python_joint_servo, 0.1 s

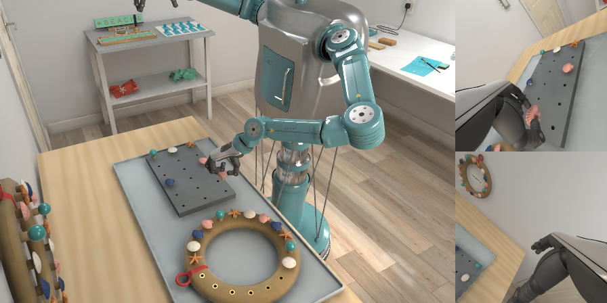R joints 114 33 -59 95 75 -111 55, 490 -170 534, 0 0 -100, 100 0 0, 96, tips 15 -12 123, 21 106 124, 4 106 125. L joints 60 61 -82 116 44 -43 35, 448 212 92, 2 -1 -100, -84 54 -2, 15, tips 17 -26 107, 17 -66 108, 6 -44 66. Torso joints 353. Base. Camera 838 1033 820, -37 -73 -57, -89 45 0
right.servo_j([1.981, 0.572, -1.030, 1.652, 1.305, -1.940, 0.952])
right.gripper.move(0.096)
right.move_thumb(0.015, -0.012, 0.123)
right.move_index(0.021, 0.106, 0.124)
right.move_middle(0.004, 0.106, 0.125)
left.servo_j([1.051, 1.073, -1.426, 2.026, 0.764, -0.759, 0.603])
left.gripper.move(0.015)
left.move_thumb(0.017, -0.026, 0.107)
left.move_index(0.017, -0.066, 0.108)
left.move_middle(0.006, -0.044, 0.066)
torso.move(0.353)
base.move(0.000, 0.000, 0.000)

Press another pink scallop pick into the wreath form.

right.servo_j([1.982, 0.572, -1.030, 1.652, 1.305, -1.941, 0.952])
left.servo_j([1.045, 1.187, -1.421, 1.989, 0.857, -0.668, 0.516])
left.gripper.move(0.011)
left.move_thumb(0.017, -0.027, 0.106)
left.move_index(0.018, -0.062, 0.106)
left.move_middle(0.007, -0.044, 0.066)
